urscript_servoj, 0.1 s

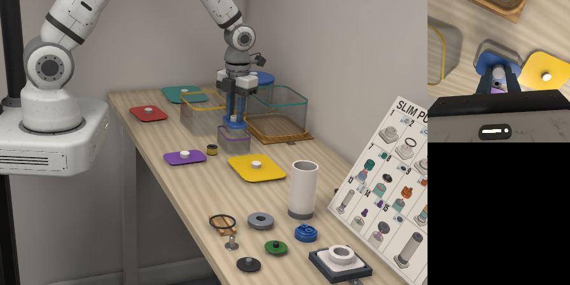R joints -19 31 112 0 37 -30, 522 163 97, -1 0 -100, 76 -65 0, 24. Torso joints 564. Base. Camera 490 -1417 671, -1 92 -38, 100 3 4
servoj([-0.3393, 0.5489, 1.9573, -0.0032, 0.6412, -0.5192])
rq_move(198)
set_torso([0.564])
set_base([0.000, 0.000, 0.0000])

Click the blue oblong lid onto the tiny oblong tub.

servoj([-0.3416, 0.6001, 1.9660, 0.0003, 0.5804, -0.5194])
rq_move(254)
set_base([0.000, 0.000, -0.0001])
